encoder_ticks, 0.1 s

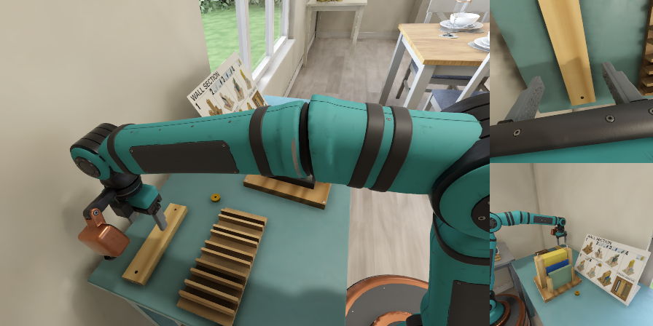R joints -7 14 89 0 77 -90, 791 92 97, 0 0 -100, -99 -13 0, 80. Camera 396 282 581, 36 -65 -67, -90 -42 -7
1966,2208,3062,2049,2920,1019,80

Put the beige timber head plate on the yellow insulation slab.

1966,2209,3066,2049,2915,1019,80
